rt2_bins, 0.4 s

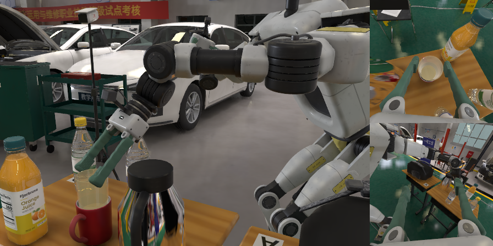R 435 -35 1176, -5 99 -15, 91 11 39, 124. L 805 491 929, 61 38 -70, 53 -85 0, 70. Camera 670 1153 1226, -11 -96 -27, -99 12 1

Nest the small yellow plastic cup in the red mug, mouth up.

0 128 128 128 128 128 128 0 128 128 101 128 128 128 121
